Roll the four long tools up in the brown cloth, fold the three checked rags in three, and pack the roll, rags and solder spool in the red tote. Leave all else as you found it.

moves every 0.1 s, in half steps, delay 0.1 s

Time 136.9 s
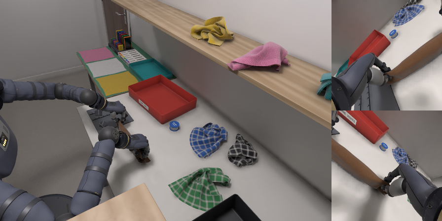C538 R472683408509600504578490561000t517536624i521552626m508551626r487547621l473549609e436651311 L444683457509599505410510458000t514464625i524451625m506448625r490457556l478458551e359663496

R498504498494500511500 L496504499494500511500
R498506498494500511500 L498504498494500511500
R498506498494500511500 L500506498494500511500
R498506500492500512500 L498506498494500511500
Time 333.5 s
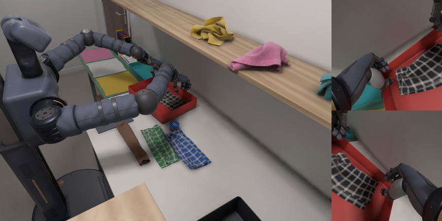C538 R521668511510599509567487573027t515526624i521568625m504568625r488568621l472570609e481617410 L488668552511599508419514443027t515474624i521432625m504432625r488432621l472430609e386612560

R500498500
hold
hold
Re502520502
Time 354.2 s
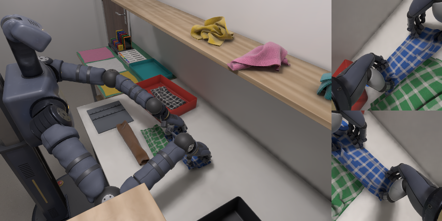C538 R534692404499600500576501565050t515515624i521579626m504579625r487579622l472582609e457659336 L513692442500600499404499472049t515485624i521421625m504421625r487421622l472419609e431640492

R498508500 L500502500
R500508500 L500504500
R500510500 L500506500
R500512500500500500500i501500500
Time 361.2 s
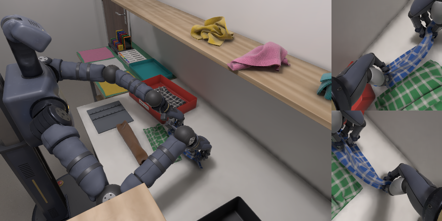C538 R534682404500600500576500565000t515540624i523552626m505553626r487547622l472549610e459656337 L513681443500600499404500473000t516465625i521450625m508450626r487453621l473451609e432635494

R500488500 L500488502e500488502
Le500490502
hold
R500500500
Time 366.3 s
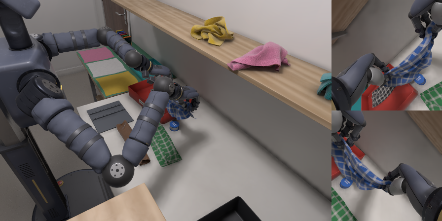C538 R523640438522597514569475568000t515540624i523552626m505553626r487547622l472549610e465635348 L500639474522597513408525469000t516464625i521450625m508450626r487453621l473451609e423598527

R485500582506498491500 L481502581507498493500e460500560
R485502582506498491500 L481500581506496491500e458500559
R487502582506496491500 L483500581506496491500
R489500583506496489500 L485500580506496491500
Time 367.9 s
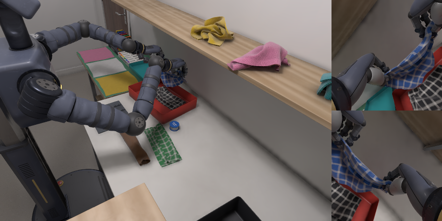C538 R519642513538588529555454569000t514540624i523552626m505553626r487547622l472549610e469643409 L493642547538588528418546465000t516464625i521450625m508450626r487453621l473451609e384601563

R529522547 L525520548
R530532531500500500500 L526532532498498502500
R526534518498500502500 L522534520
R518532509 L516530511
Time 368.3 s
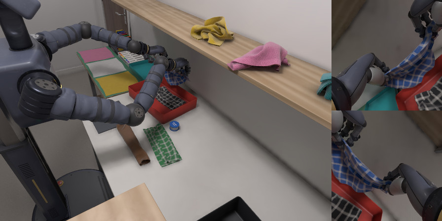C538 R525647523538588529554453570000t514540624i523552626m505553626r487547622l472549610e467639419 L498647557537588529419546464000t516464625i521450625m508450626r487453621l473451609e384602562

R513526504500500502500 L509524506500500500500
R509520502 L507516505498500502500
R506510501
L500502500500500500500
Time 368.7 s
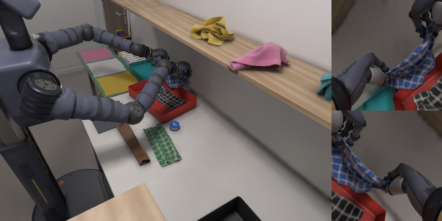C538 R527653525537588529554454570000t514540624i523552626m505553626r487547622l472549610e466639421 L501652559536589528419545463000t516464625i521450625m508450626r487453621l473451609e387605561

hold
hold
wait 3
R497500505498500500500 L495500505
R492500510e500490508 L492500512
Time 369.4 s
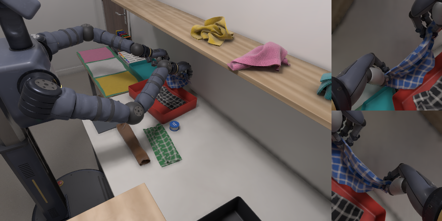C538 R528653525537588529555454570000t514540624i523552626m505553626r487547622l472549610e466639421 L501652559537589528419545463000t516464625i521450625m508450626r487453621l473451609e387605561

R487498517498500502500 L487500519
R484498523 L484500523500500502500
R480500526 L481502528498500502500
R479504528498500502500e496486521 L477502531
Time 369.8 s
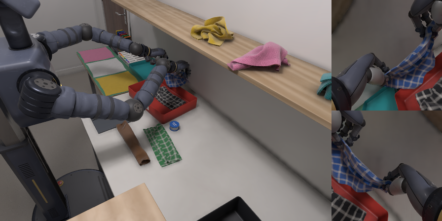C538 R525653528536589528555455570000t514540624i523552626m505553626r487547622l472549610e465637424 L498652562536589529418545464000t516464625i521450625m508450626r487453621l473451609e384605562

R477510529496500503500e501480518 L477508529498500502500
R480516522496500503500e503482514 L480516524
R485524509497500505500e505488503 L486524513497500505500
R491530498495500507500e504496497 L490530500495500507500
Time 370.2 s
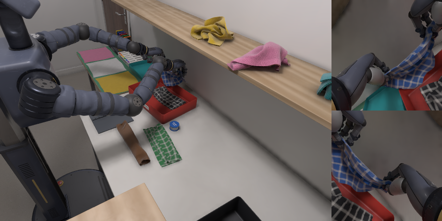C538 R520655534534590527556458571000t514540624i523552626m505553626r487547622l472549610e465634428 L493654569535590527418543463000t516464625i521450625m508450626r487453621l473451609e379605564

R493530485493500507500e502506491 L490530488493500507500
R492528477493500507500e503512483 L490528479493500507500
R489524474495500507500 L490524478496500509500
R491524473493500507500 L489524476496500509500
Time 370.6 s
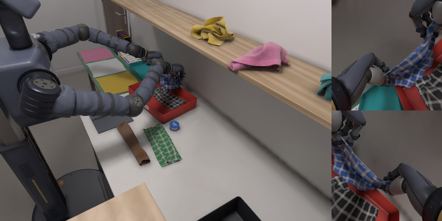C538 R518661532530593523558464573000t514541624i523552626m505553626r487547622l472549610e465634427 L491661567530593523416537461000t516464625i521450625m508450626r487453621l473451609e379606564

R491526473494500509500 L489524476493500507500e506496499
R493526473494500509500 L489526476493500507500e507500497
R491524475493500507500 L491524475493500507500e506504497
R491524475493500507500 L489524476493500507500
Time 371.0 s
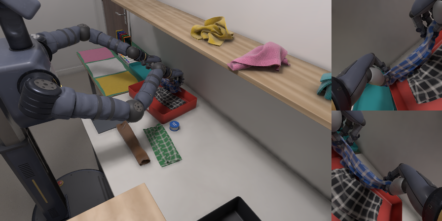C538 R516667526524595519560471574000t514541624i523552626m505553626r487547622l472549610e466637422 L489667561524595519414530460000t516464625i521450625m508450626r487453621l473451609e380606564

R491526473493500507500 L489524476495500507500
R491522475495500507500 L492524477496500509500
R489524474495500507500 L490524478494500509500
R491524473493500507500 L489524476493500507500
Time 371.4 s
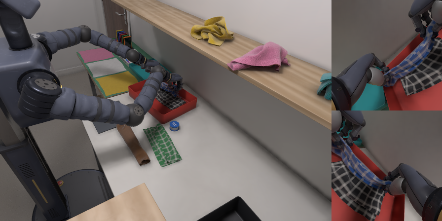C538 R513673521519597514562477575000t514541624i523552626m505553626r487547622l472549610e466640418 L486672555518597515412523459000t516464625i521450625m508450626r487453621l473451609e382608563

R491522473493500507500 L489524474495500507500
R491524473493500507500 L489524476495500507500
R491524473493500507500 L489524476495500507500
R491522475495500507500 L489524476493500507500
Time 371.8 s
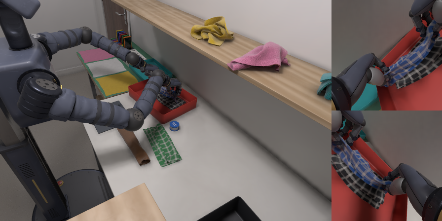C538 R511678515513599510563484576000t515541624i523552626m505553626r487547622l472549610e466643414 L484678550513599510411516458000t516464625i521450625m508450626r487453621l473451609e383610562

R490522478496500509500 L490522478493500507500
R490520479493500507500 L490520481495500507500
R493514485495498505500 L493516487495500507500e507496497
R496510489497498505500 L496510491497500505500
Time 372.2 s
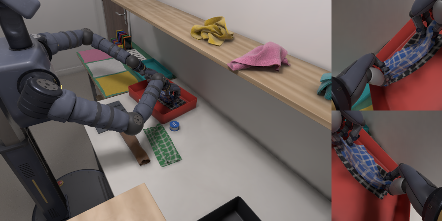C538 R508683510507600506564491577000t515541624i523552626m505553626r487547622l472549610e466645411 L481683544508600506410509457000t516464625i521450625m508450626r487453621l473451609e384612561

L497504494498500502500
hold
R500500500
hold
R500500498498502500500
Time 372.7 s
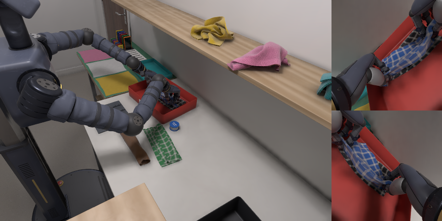C538 R508685508505600504563493577000t515541624i523552626m505553626r487547622l472549610e466645410 L481685543505600504410507457000t516464625i521450625m508450626r487453621l473451609e385611561

R502500498498504500500 L505498503500504500500
R502500500500506500500 L509498506500506502500
R502500502498508502500 L512500508498508502500
R502500502498510502500 L512502512498510502500
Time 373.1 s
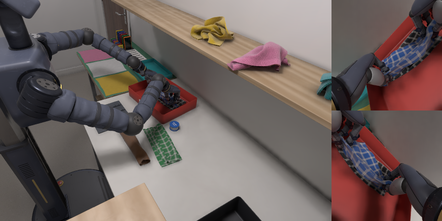C538 R508685508505600504565494575000t515541624i523552626m505553626r487547622l472549610e466645411 L482684544505600504409506459000t516464625i521450625m508450626r487453621l473451609e386611561

R502500502498510502500 L514502512498510502500
R502502500498510502500 L516500511498510502500
R504502499498510502500 L516500511498512502500
R504504501498510502500 L518502511498512502500
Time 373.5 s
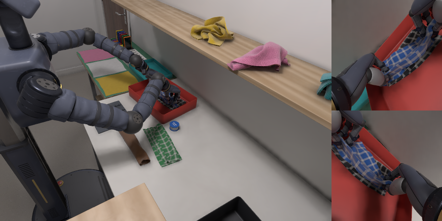C538 R508685509503600502571496570000t515541624i523552626m505553626r487547622l472549610e465645413 L485685546503600502406503466000t516464625i521450625m508450626r487453621l473451609e388610560

R505504503496510503500 L519504513498510502500
R503506504496510503500 L519506515498510502500
R502510502498508502500 L516508511498508502500
R502512502498506502500 L512510508498506502500
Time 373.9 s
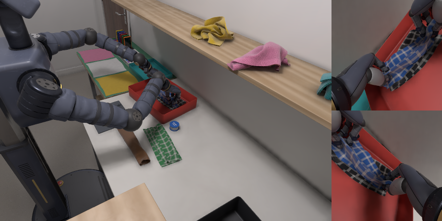C538 R509686509501600500576499564000t515541624i523552626m505553626r487547622l472549610e464644417 L489686548501600500404501474000t516464625i521450625m508450626r487453621l473451609e391610558

R502512500498504502500 L507512505500506502500
R502510500500504500500 L505512503
R500508500
hold
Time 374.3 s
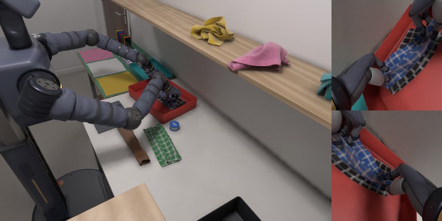C538 R509689509500600500579501561000t515541624i523552626m505553626r487547622l472549610e463644418 L490689549499600500403499477000t516464625i521450625m508450626r487453621l473451609e393611557

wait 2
R500502498
hold
R502504500 L498502500
R502504500
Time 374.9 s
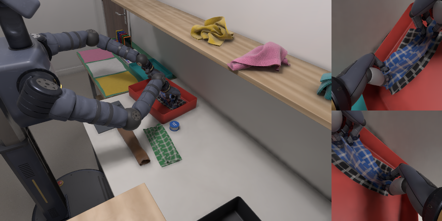C538 R509689510500600500579500561000t515541624i523552626m505553626r487547622l472549610e463644418 L490689549500600500403500477000t516464625i521450625m508450626r487453621l473451609e393611557

R500504500 L500502502
R502506498
L500502500
L500502500
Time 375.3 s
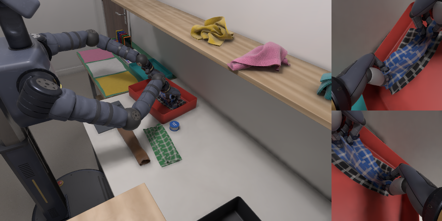C538 R509690510500600500579500561000t515541624i523552626m505553626r487547622l472549610e463644418 L490689549500600500403500477000t516464625i521450625m508450626r487453621l473451609e393611557

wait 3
L500502500
R500504500
L500504502
R502504498
R502506498
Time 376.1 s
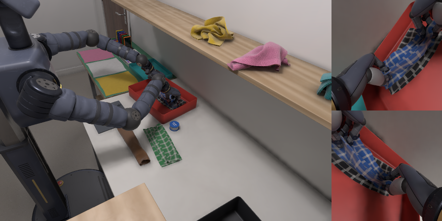C538 R509690510500600500579500561000t515541624i523552626m505553626r487547622l472549610e463645418 L490689549500600500403500477000t516464625i521450625m508450626r487453621l473451609e393612556

L500504500
hold
R502506498
hold
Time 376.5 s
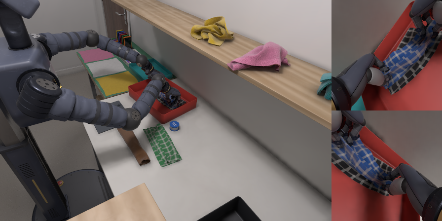C538 R509690510500600500579500561000t515541624i523552626m505553626r487547622l472549610e463645418 L490690549500600500403500477000t516465625i521450625m508450626r487453621l473451609e393612556

R502508498 L500504500
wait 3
Rt504530485i496482492m500491495r500502500l500502500 Lt503465484i499517492m496511494r500498501l499498500
Rt502511494i498498498m499503498r500508500l498508501 Lt500484493i500501498m496497498r499487502l497488502
Rt501485500i499518500m499518499r499524501l499525501 Lt499510500i501481501m498480500r499476502l498475501
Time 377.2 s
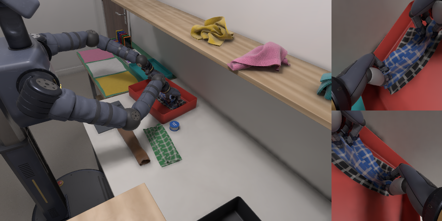C538 R509690510500600500579500561000t515541624i524552626m504553626r487548622l472550610e463645418 L490690549500600500403500477000t516464625i520449626m504450626r487452622l472450609e393612556

Rt500474501i498526500m500524500r500529500l500527500 Lt499522500i501477501m501477500r500475501l500472500
Rt500469502i498520499m501521500 Lt499527501i500474499m501481499r501483499l500481499
Rt500482500i498519498m501514500r501512499l502509499 L502500500t500516500i500484499m500487499r501491498l502490498
Rt500495500i498513498m500508500l501505499 Li500490498r501494499
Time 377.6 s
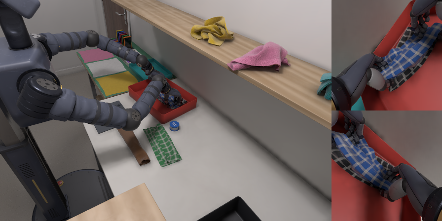C538 R509691509500600500579500561044t515517625i521575625m504576625r487576622l471577610e463645418 L490690549499600500403499477042t515483625i521425626m504427625r487426622l471422610e393612556

Ri499505500m500505500 Lt500499500i500495499
Ri500498501 Lt500499500m500499500r500498500
Ri501495501 Li500501501
Ri501496501 Li500503501
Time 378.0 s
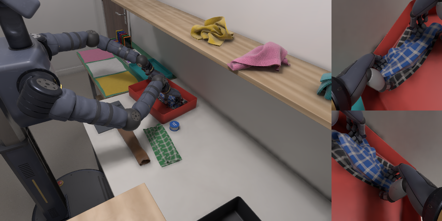C538 R509691509500600500579500561051t515515625i520581625m504581625r487579622l472581609e463645418 L490690549500600500403500477049t515485624i521419624m504422625r488421622l472419609e393612556

Rm500500501 L500502500
R500502502i500499500m500499501
R500504500 L500502500
Rm499499501 L500502500
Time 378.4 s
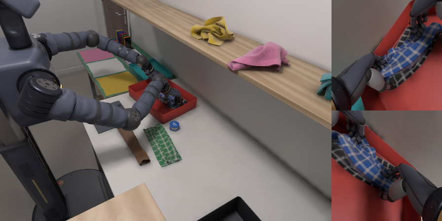C538 R509691509500600500579500561049t515515625i521579626m504580625r487579622l472581609e463645418 L490691549500600500403500477048t515485624i521422625m504422625r487421622l472419609e393612556

L500504500
Rm500498500
R500506500m500498500
hold
Rm500498500 L500502500
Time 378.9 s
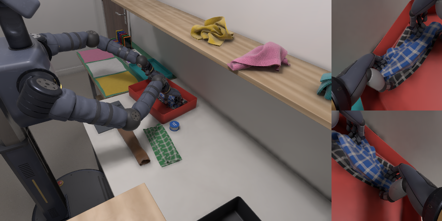C538 R509691510500600500579500561049t515515625i521578625m504580625r487579622l472581609e463645418 L490691549500600500403500477048t515485624i521422625m504422625r487421622l472419609e393613556

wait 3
L500502500
Rm501498500
hold
hold
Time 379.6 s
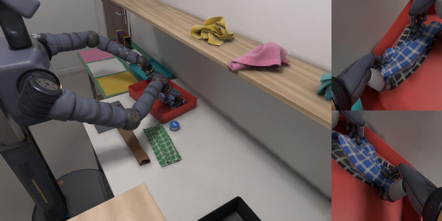C538 R509691510500600500579500561048t515515625i521578625m504578625r487579622l472581609e463645418 L490692549500600500403500477048t515485624i521422625m504422625r487421622l472419609e393613556

hold
R498484498m500498501 L500482500
R500464498i501500500 L500460500
R502452500m499500500 L500450500
R500454500 L500456498
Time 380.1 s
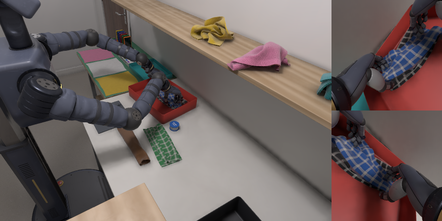C538 R509687509500600500579500561047t515515625i521578625m504577626r487579622l472581609e463644418 L490686550500600500403500477048t515485624i521422625m504422625r487421622l472419609e392611557

R500472500i499500500m500502500 L500472498
Ri499500500m500501500
R500500500
hold
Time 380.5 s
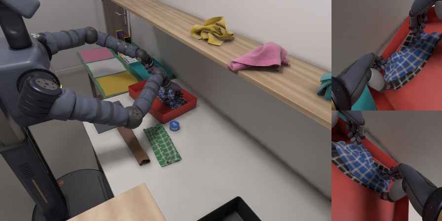C538 R509682509500600500579500561048t515515625i521578625m504578626r487579622l472581609e465642418 L490681549500600500403500477048t515485624i521422625m504422625r487421622l472419609e391608558

R500498498t500505500i500496500m500495500r500495500l500496500 Lt500496500i500504500m500504500r500504500l500505500
R497494496502498498500i500495500l500495500 L495494497502498498500t500495500i500505500m500505500r500505500l500506500
R495490495505498495500t500505500m500495500r500494500l500495500 L491490496503496493500r500505500l500506500
R495486493506498491500t500505500i500495500m500495500r500494500l500495500 L487486494504492491500t500496500i500505500m500505500r500505500l500505500
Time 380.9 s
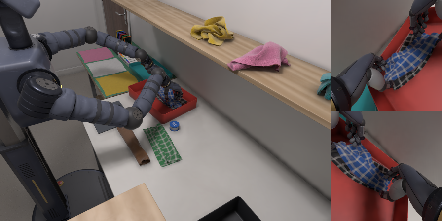C538 R509681509501600501579499562040t515519625i521574625m504574626r487575622l472577609e465643417 L490681549501600501403501476040t515481624i521426625m504425625r487425622l472424609e391608558

R492482489508496488500t500504500i500495500m500496500l500495500 L482484489506490489500t500496500i500505500m500505500r500505500
R489480486510494486500i500499500m500499500 L479482488508490486500e476498513
R487480486512494486500t501514497i500494499m500496499 L479482486510488486500t499500500i500501500m500500501e474496513
R487482486512494486500t500505499i500498500m500498500 L479482486509488484500t500492498i500504499m500502499
